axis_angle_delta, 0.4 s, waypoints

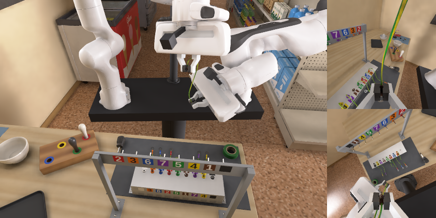R 516 1 429, 38 -2 -93, -55 -81 -21, 7. L 492 32 289, 29 -90 -32, -93 -35 14, 4. Camera 977 -62 696, -75 -1 -67, 1 100 -2

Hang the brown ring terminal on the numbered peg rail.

right position: -1.0 -12.2 -7.3; rotation: 0.00 -0.12 0.99 7.6; gripper: 0.0
left position: -0.6 -0.9 2.4; rotation: 0.75 -0.65 -0.08 27.9; gripper: 0.0
